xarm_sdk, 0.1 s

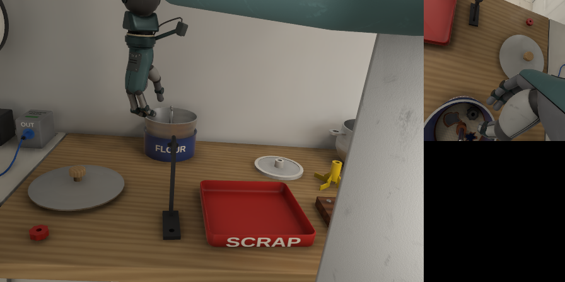R 587 96 146, 38 -47 -80, -50 62 -60, 30, tips 16 24 125, 23 69 126, 6 70 125. Camera -205 274 384, 86 -36 -37, -36 -93 9
arm.set_servo_cartesian([587.2, 95.8, 146.5, -143.0, -0.1, -141.1])
arm.set_gripper_position(269)
arm.move_thumb(15.7, 24.1, 124.6)
arm.move_index(23.4, 69.1, 125.5)
arm.move_middle(6.3, 69.8, 125.3)

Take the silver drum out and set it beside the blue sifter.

arm.set_servo_cartesian([586.8, 95.0, 130.4, -143.0, -0.1, -141.1])
arm.set_gripper_position(217)
arm.move_thumb(14.7, 29.1, 124.6)
arm.move_index(23.4, 64.1, 125.5)
arm.move_middle(6.3, 64.8, 125.3)
